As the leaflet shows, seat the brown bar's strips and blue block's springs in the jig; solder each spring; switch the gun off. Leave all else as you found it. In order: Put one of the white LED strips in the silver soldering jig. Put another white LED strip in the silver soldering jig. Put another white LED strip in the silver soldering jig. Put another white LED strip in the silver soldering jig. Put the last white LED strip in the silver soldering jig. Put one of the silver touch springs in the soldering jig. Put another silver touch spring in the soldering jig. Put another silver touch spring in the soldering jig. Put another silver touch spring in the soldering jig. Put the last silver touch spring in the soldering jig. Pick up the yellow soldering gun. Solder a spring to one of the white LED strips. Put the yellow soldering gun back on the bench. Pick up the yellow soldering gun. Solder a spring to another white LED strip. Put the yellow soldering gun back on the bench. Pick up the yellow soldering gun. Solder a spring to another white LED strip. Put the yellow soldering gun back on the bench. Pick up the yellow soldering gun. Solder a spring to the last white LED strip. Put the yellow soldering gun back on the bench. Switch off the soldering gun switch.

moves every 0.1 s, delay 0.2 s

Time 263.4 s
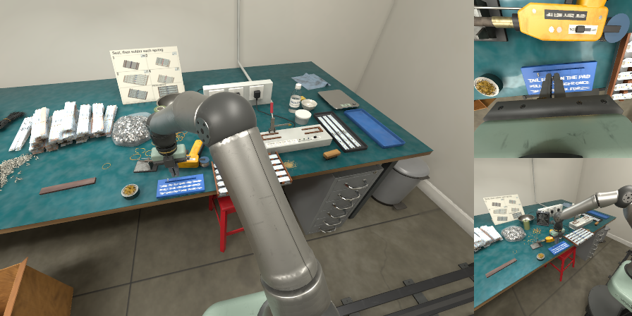C545 R444649379500600500598500519004e498548319

R554499516
R555500517
R555500517500499500500
R555500517
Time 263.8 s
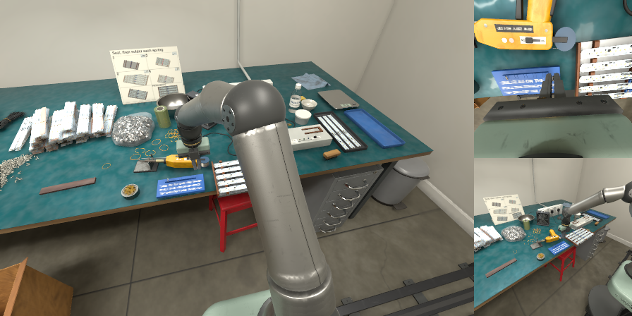C545 R466646385500600500598500520004e509544319

R555500517
R554501516
R551502515500499499500
R543505513
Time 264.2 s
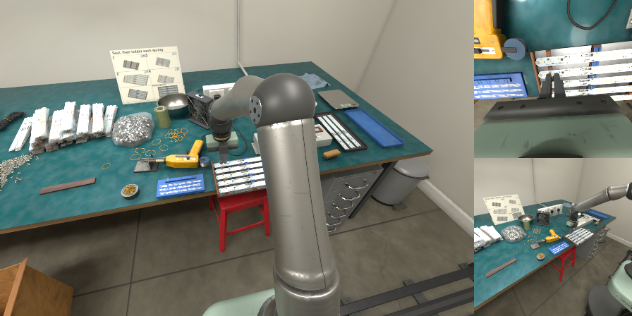C545 R488646392499600501598501521004e520542320

R532508510
R518510505500500500500
R507510502
R501507501
